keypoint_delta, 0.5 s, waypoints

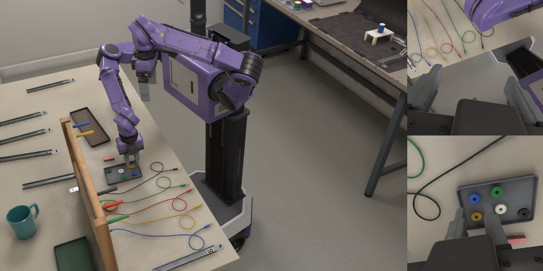R -280 1104 1171, -1 100 0, -93 -1 -38, 28. L -182 753 1155, 0 100 0, 11 0 99, 94. Base. Camera 1169, 0 64 77, 100 0 0

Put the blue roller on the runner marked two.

R499549497498499497506500502 L500500500 B500500500
